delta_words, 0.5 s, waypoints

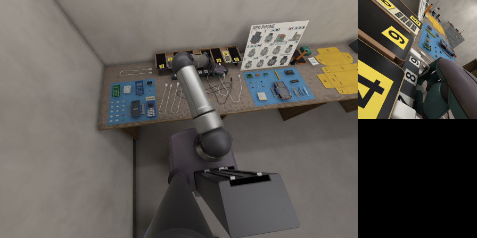R 321 776 677, 24 97 -1, 97 -24 10, 1, tips 14 36 105, 18 58 110, 6 45 63, -10 43 56, -22 42 51. Base. Camera 793, 0 93 36, 100 0 0

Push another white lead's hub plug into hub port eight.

R near 2 tipaway 0 open 12t504492502i499509497m500498512r500498509l501497508 B500500501
